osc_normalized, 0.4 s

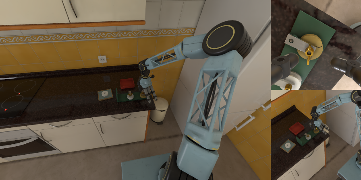R 684 2 68, 0 0 -100, -91 -41 0, 57, tips 0 -44 170, 30 124 158, 0 37 165, -30 121 160. Camera 21 189 764, 71 -12 -70, -17 -99 0

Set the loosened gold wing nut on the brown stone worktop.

[0.073, -0.008, -0.072, 0.000, 0.000, 0.000, 0.54, 0.000, 0.052, -0.029, 0.000, 0.000, 0.000, 0.000, -0.051, -0.005, 0.000, 0.000, 0.000]
